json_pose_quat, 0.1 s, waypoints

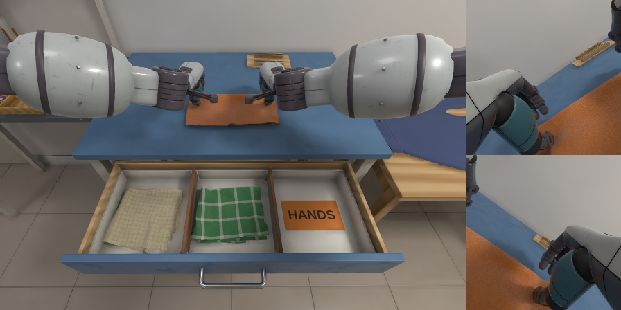R 869 -111 151, 43 -1 -90, 90 6 43, 35, tips 21 31 153, 30 86 154, 6 86 155. L 868 115 151, 42 -1 -91, -91 5 -42, 35, tips 22 -31 153, 30 -87 155, 6 -86 154. Base. Head 0 50. Camera 230 0 599, 64 0 -77, 0 -100 0
{"right": {"position": [0.869, -0.111, 0.151], "rotation": [0.163, 0.669, 0.710, 0.148], "gripper": 0.035, "thumb": [0.021, 0.031, 0.153], "index": [0.030, 0.086, 0.154], "middle": [0.006, 0.086, 0.155]}, "left": {"position": [0.868, 0.115, 0.151], "rotation": [0.154, -0.672, 0.709, -0.150], "gripper": 0.035, "thumb": [0.022, -0.031, 0.153], "index": [0.030, -0.087, 0.155], "middle": [0.006, -0.086, 0.154]}, "base": [0.000, 0.000, 0.000], "head": [-0.001, 0.874]}

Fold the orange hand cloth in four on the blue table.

{"right": {"position": [0.869, -0.111, 0.150], "gripper": 0.039, "thumb": [0.021, 0.029, 0.154], "middle": [0.006, 0.087, 0.155]}, "left": {"position": [0.868, 0.115, 0.150], "gripper": 0.039, "thumb": [0.022, -0.026, 0.153]}, "head": [-0.001, 0.873]}
